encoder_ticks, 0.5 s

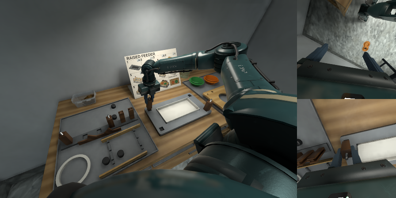R joints 98 56 -113 94 -87 73 46, 480 -324 102, 0 0 -100, -17 -99 0, 27. L joints 117 104 -86 133 106 -115 132, 237 409 283, 1 0 -100, -98 -18 -1, 110. Torso joints 405. Base. Head -35 42. Camera 98 -48 540, 61 -43 -67, -58 -82 0
3160,2690,758,3118,1059,2878,2574,27,3374,3234,1066,3559,3253,735,3551,110,405,0,0,2048,1646,2526

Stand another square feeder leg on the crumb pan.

3144,2685,755,3111,1051,2861,2575,0,3374,3235,1065,3559,3253,735,3551,110,405,0,0,2048,1646,2525
